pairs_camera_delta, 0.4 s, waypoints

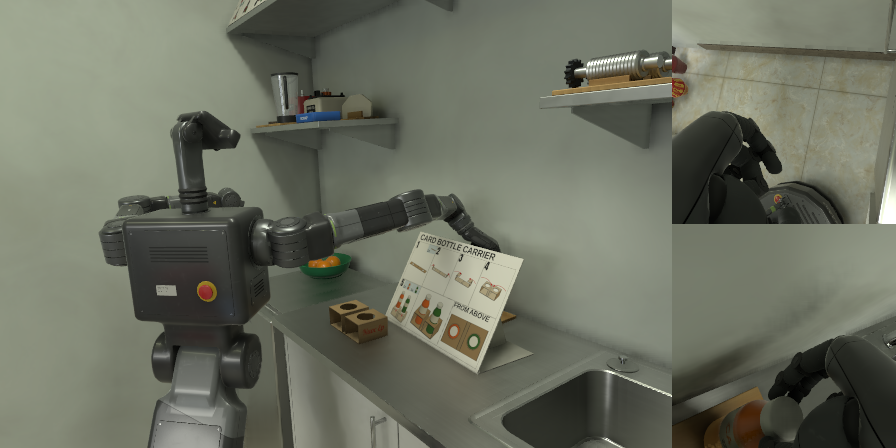R 469 140 1461, 6 98 19, 92 2 -40, 28, tips 15 24 124, 24 66 125, 7 68 125, -10 40 60, -21 40 54. L -369 125 1682, 47 88 8, 86 -43 -29, 18, tips 17 -24 106, 17 -70 108, 6 -44 74, -10 -40 66, -22 -39 60. Base. Camera 1507, -6 -98 -19

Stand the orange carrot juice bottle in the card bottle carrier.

R: position x=-4 y=-51 z=-12 rotation rx=+0.6 ry=+0.4 rz=+0.4 grip=-15 thumb thumb_x=+2 thumb_y=+17 thumb_z=-4 index index_x=-1 index_y=-8 index_z=-2 middle middle_x=+0 middle_y=-7 middle_z=-2 ring ring_x=+0 ring_y=+1 ring_z=-3 little little_x=+0 little_y=+1 little_z=-3 | L: position x=+0 y=+0 z=+0 rotation rx=+0.0 ry=+0.0 rz=-0.1 grip=+1 thumb thumb_x=+0 thumb_y=+0 thumb_z=+0 index index_x=+0 index_y=+0 index_z=+0 middle middle_x=+0 middle_y=+0 middle_z=+0 ring ring_x=+0 ring_y=+0 ring_z=+0 little little_x=+1 little_y=+0 little_z=+0
